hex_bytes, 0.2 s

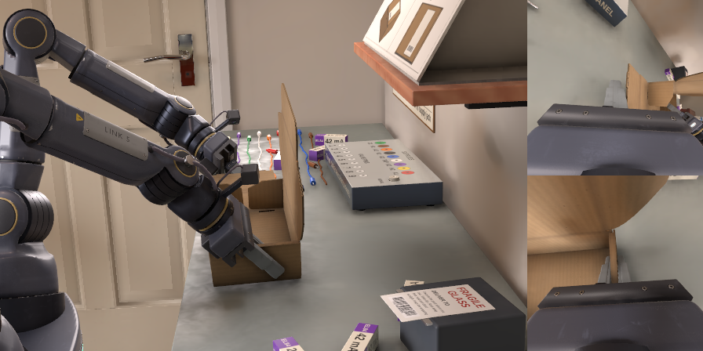R -6 455 1147, 64 73 22, 8 22 -97, 9. L -34 428 1479, 70 58 -41, 8 -64 -77, 0. Base. Camera 483, -1 26 96, 100 5 0

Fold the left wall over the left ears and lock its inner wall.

7FB7D98096DF7F6703FFF7FC8FA7F89027F990AFF0800800800
